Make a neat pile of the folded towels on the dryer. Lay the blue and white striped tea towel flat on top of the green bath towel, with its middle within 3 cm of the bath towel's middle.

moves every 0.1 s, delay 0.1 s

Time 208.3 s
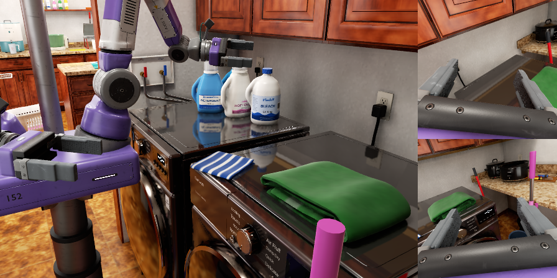C520 R448559384599507491491501400094e359486392 L534532528599507489487540409094e447469497

hold
L499502499499500503500
L497506497498500507500
L495509494498501511500
L493513492497502514500
L492516492498502517500
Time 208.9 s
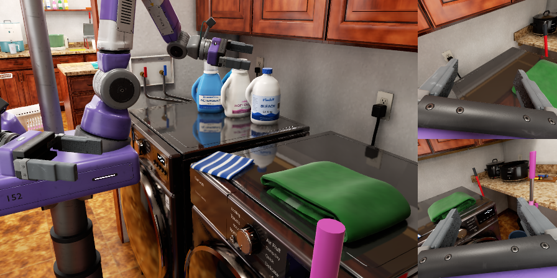C520 R448558384599507491491501400094e359486392 L532535526597519488482535408094e443469495

L492517492499502518500
L492518492500502518500
L492520492501502518500
L491522493502502518500
L491523494504503517500
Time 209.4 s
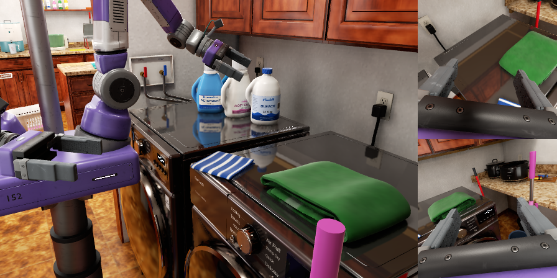C520 R448559384599507491491501400094e359486392 L527545522585550484468526409094e437468491

L492525494506503516500
L493526495508503516500
L494527496510502515500
L495528497512501513500
L495529499514501512500
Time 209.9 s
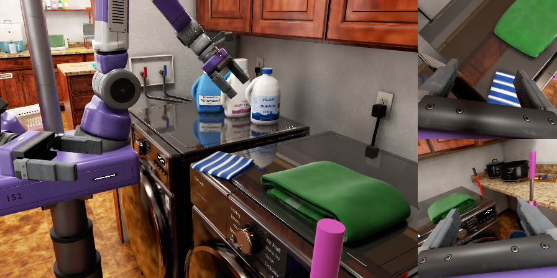C520 R448559384599507491491501400094e359486392 L524559519566574490456528415094e439468489

L496528501515500510500
L498527502516498508500
L499526502516498507500
L498523503515497506500
L499519504513497504500e509504526
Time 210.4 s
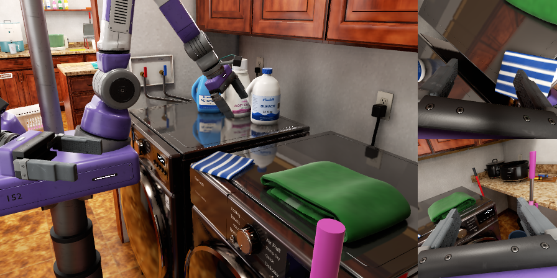C520 R448559384599507491491501400094e359486392 L522575520552584517452545425094e447469493

L500516503511497502500e512505526
L501517504512497502500
L502519505515496502500
L502520504516495502500
L502519505516494501500
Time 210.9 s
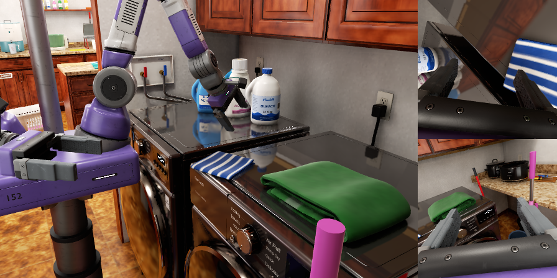C520 R448559384599507491491501400094e359486392 L522584522547580539454559434094e456472500

L502516506514494500500
L501512505511495499500
L501508502507497499500
L500503501503498500500
hold
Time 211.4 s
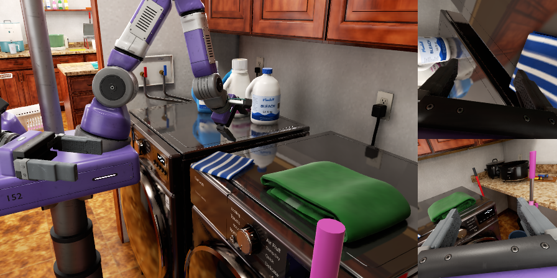C520 R448559384599507491491501400094e359486392 L523591524543570558459572443094e474479500

hold
hold
L510504504
L521509510
L530515515
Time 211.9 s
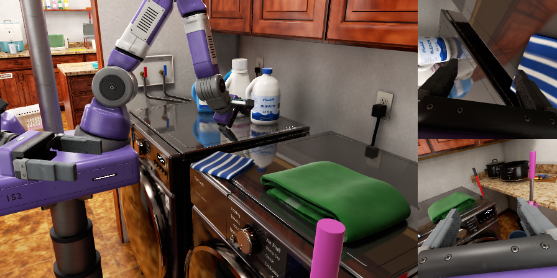C520 R448559384599507491491501400094e359486392 L526592525542570558459572443094e476480500

L533520517
L527527513500501500500
L518531508
L509527502
L501519498
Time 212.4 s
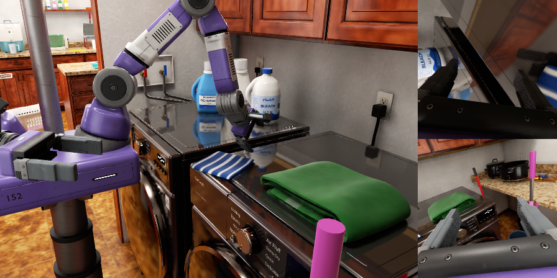C520 R448559384599507491491501400094e359486392 L539606532542570558459572444094e490492502

L491510494
L482504491
L476501488
L473500487
L475501488
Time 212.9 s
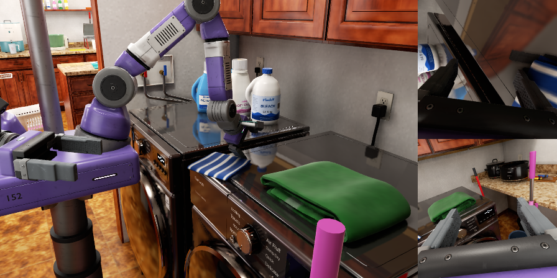C520 R448558384599507491491501400094e359486392 L531610528542570558459572444094e494495501

L482500492
L490501495
hold
hold
hold
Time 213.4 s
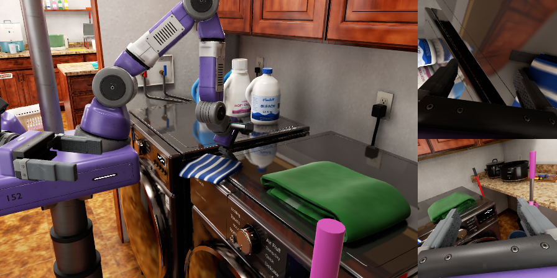C520 R448559384599507491491501400094e359486392 L525610525543570558459572444094e493495500

L499489500502499499500
L498478499504497498500
L492472493508495497500
L484472485512493495500
L477480478514491494500
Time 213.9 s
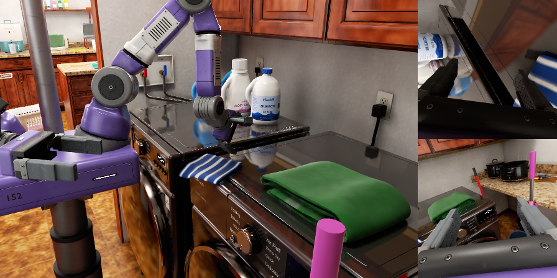C520 R448558384599507491491501400094e359486392 L522600522542563566465578448094e490490498

L472489473514491494500e522521474
L470495471515491494500e528530468
L470497470515491493500
L470498469515490493500
L470499469515490493500
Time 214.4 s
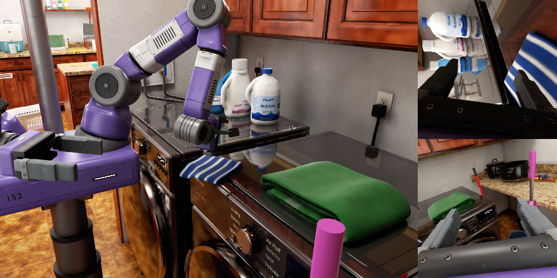C520 R448559384599507491491501400094e359486392 L507595507535538586482593467094e500501482

L470500469515491494500
L470500468514491494500
L469501468512492495500e491525446
L469503469509494496500e483519446
L473512473
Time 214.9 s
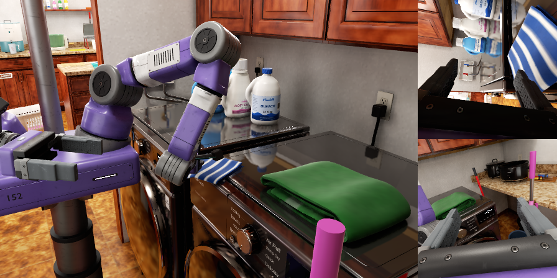C520 R448559384599507491491501400094e359486392 L490595490524511596497599489094e503519455

L479522480
L489531490
L497536498
L501537504e504537496
L502533508500500500500
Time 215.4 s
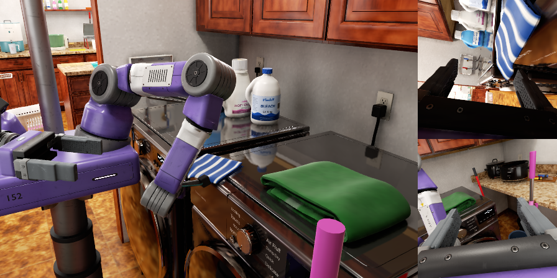C520 R448559384599507491491501400094e359486392 L483610483522509597498600492094e499535440

L504523517
L506513525
L506505525
L505501520
L502500511
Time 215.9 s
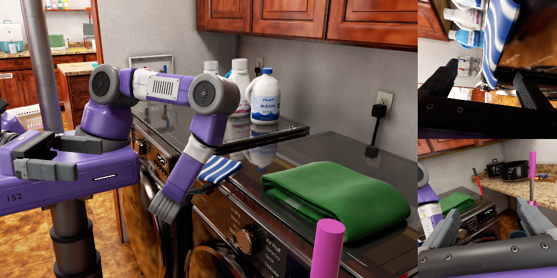C520 R448558384599507491491501400094e359486392 L485619493522509597498600492094e502545443

hold
L500500500
hold
L500500500500500500460
L500500500500500500460
L500500500500500500460
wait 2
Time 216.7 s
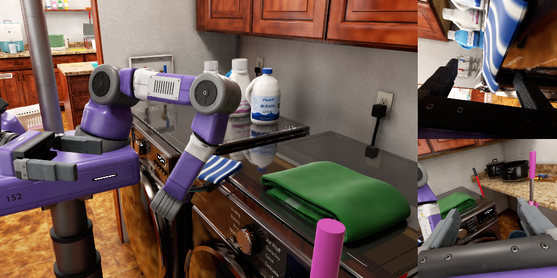C520 R448559384599507491491501400094e359486392 L486618495522509597498600491093e503545444

L500500500500500500460
L500500500500500500460
L500500500500500500460
L500500500500500500460
L500500500500500500469
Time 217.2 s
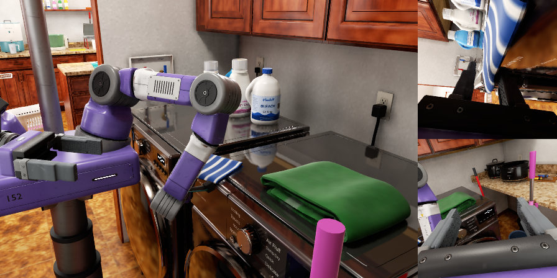C520 R448559384599507491491501400094e359486392 L486619495522509597498600491031e503545444

hold
hold
L501500500
L505494503
L511485506
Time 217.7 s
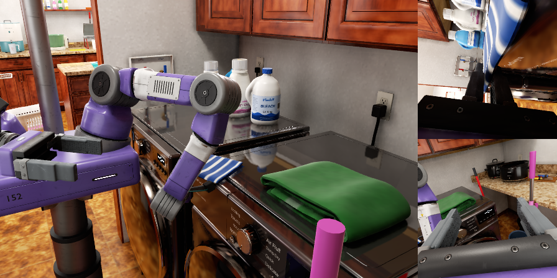C520 R448559384599507491491501400094e359486392 L486618495522509597498600492016e503545444

L516476509e506472516
L520469512
L525464514
L528460515500501500500
L529459515498503501500
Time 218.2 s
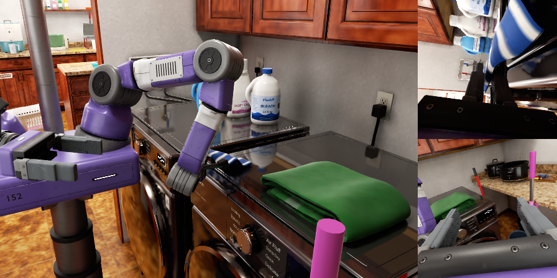C520 R448559384599507491491501400094e359486392 L497602502522509597498600491016e505528453

L529460515496505502500
L530460515495505502500e482447538
L530460514495505502500e478450541
L533461511495506502500
L535463507495506503500
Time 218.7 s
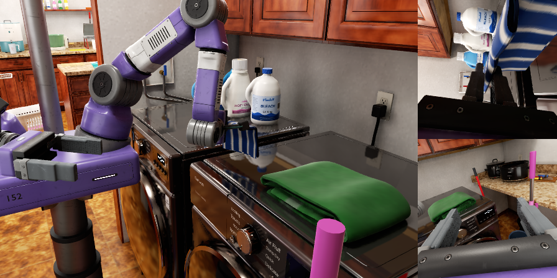C520 R448558384599507491491501400094e359486392 L514580510530519594492598482016e497499472

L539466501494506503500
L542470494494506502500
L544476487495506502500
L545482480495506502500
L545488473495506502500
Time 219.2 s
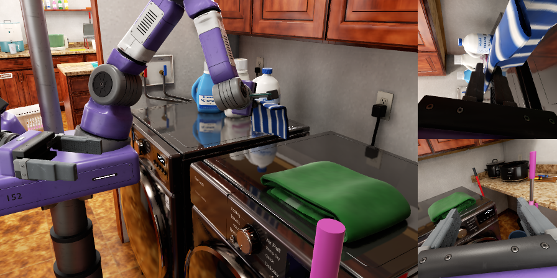C520 R448558384599507491491501400094e359486392 L536564507538531587485595473016e483484485

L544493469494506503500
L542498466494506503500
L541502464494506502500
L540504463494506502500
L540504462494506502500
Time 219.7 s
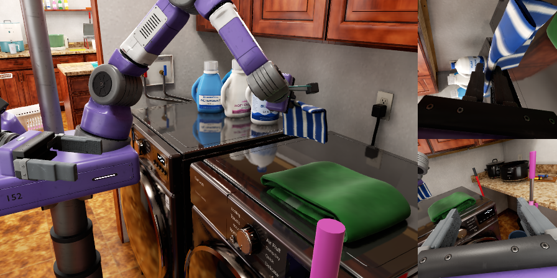C520 R448559384599507491491501400094e359486392 L560562490545542579477591464016e488488480

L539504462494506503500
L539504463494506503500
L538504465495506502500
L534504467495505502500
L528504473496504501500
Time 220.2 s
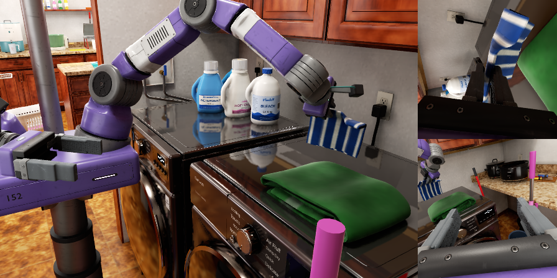C520 R448559384599507491491501400094e359486392 L581563470549553569468585458016e496499471

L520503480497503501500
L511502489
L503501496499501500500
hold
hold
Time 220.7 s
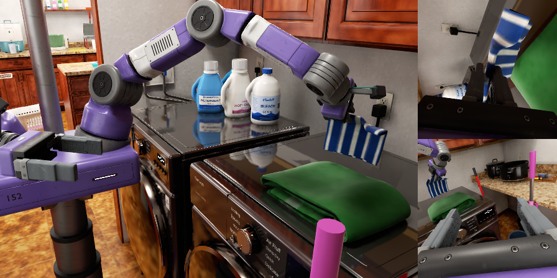C520 R448559384599507491491501400094e359486392 L589564463551556565465583456016e500507466

L494510498
L488519495
L483523492
L479524491499500501500
L476525490
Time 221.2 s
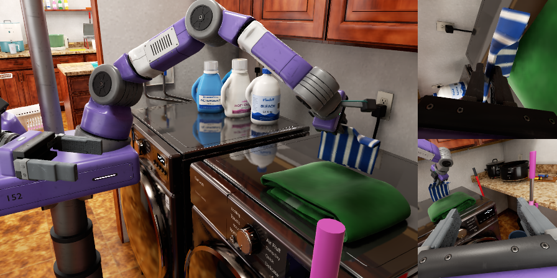C520 R448559384599507491491501400094e359486392 L583572461552556565466583456016e500506465

L475526491
L475525490499500501500
L476525490e501504497
L477525491499499501500
L480525493
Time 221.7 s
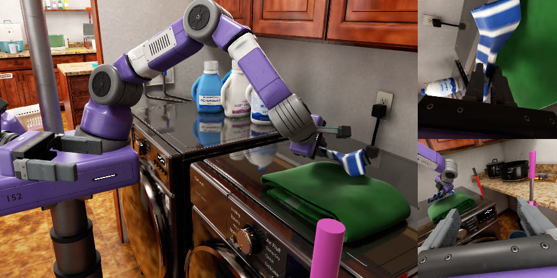C520 R448559384599507491491501400094e359486392 L568587455551558564464581454016e499507462

L485520493
L490516495500500501500
L495508498
hold
L500500500
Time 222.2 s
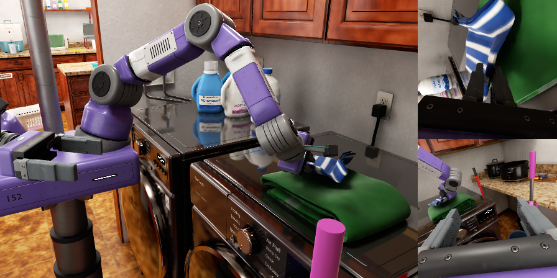C520 R448559384599507491491501400094e359486392 L563594453550559564464581454016e500510460

hold
hold
L505499497
L510499494
L513499491
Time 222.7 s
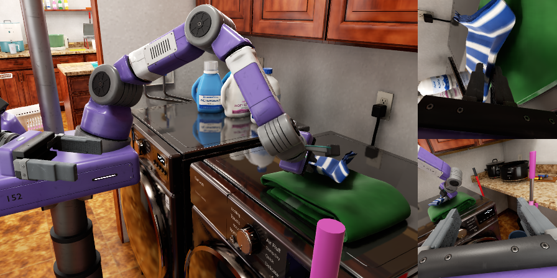C520 R448558384599507491491501400094e359486392 L565594452550559564464581454016e500510459

L515499490
L514499491
L511498493
L506499496
hold
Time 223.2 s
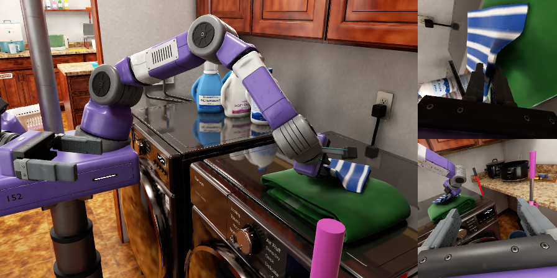C520 R448559384599507491491501400094e359486392 L572593448550559564464581454016e502516456

hold
hold
L498500501500504500500
L496501501500508500500
L493502502500511500500
L491502503500514500500
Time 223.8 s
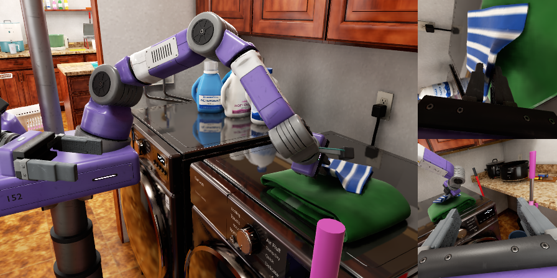C520 R448559384599507491491501400094e359486392 L571594448555559560460581457016e501512458

L491501503499517500500
L491501504499517500500
L491500505500516501500
L492500505501515501500
L494500503500512500500
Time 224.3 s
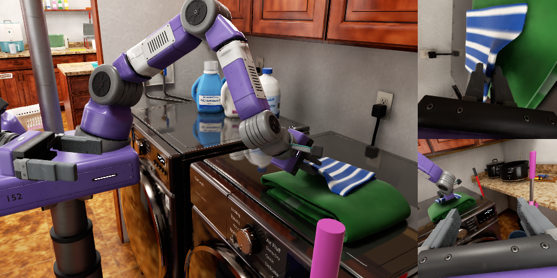C520 R448559384599507491491501400094e359486392 L566594450569559542450581469016e497503465

L496500502500509500500
hold
L500500501500501500500
hold
hold
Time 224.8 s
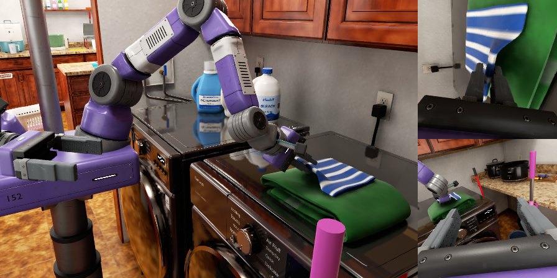C520 R448559384599507491491501400094e359486392 L564594451574559532446581477016e496499469

L500500500500500500529
hold
hold
hold
hold
hold
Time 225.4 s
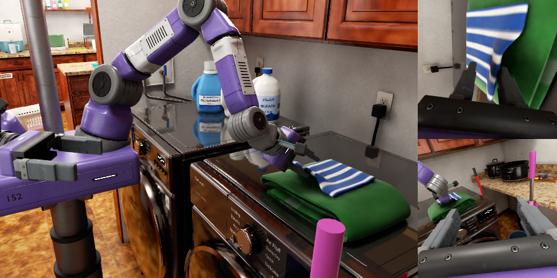C520 R448559384599507491491501400094e359486392 L564594451574559532446581477045e496499469

L499500500
L494500498
L489499495
L482498492
L475496490
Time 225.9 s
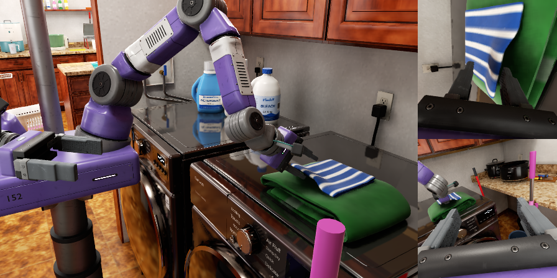C520 R448559384599507491491501400094e359486392 L562594450574559532446581477045e495498468

L470488487
L469480486
L472473488
L477468491
L484470494
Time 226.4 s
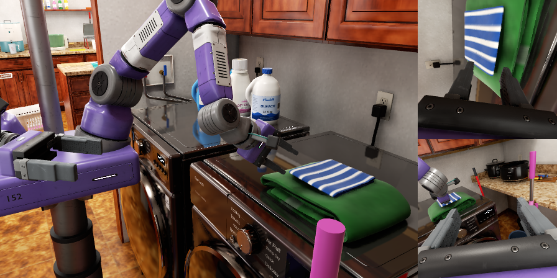C520 R448559384599507491491501400094e359486392 L547586443575559531446581477045e488491468

L489477495
L495487497
hold
L500500500
hold
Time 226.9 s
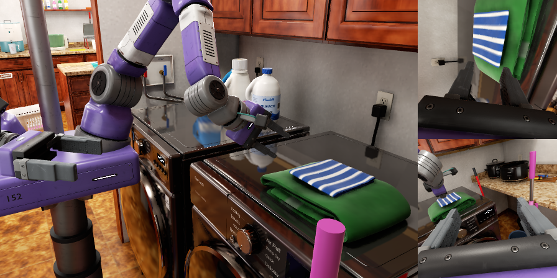C520 R448559384599507491491501400094e359486392 L541575441574559532446581477045e483486471

hold
hold
hold
hold
hold
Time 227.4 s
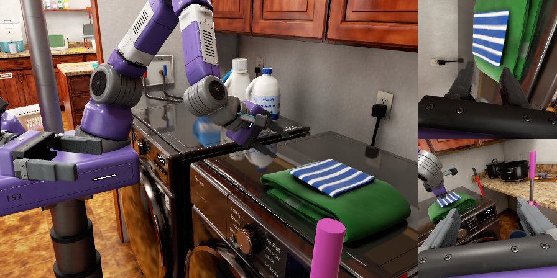C520 R448559384599507491491501400094e359486392 L541575441574559532446581477045e483486471

hold
hold
hold
hold
hold
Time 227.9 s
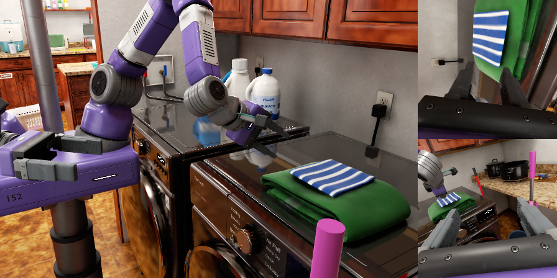C520 R448559384599507491491501400094e359486392 L541575441574559532446581477045e483486471

done
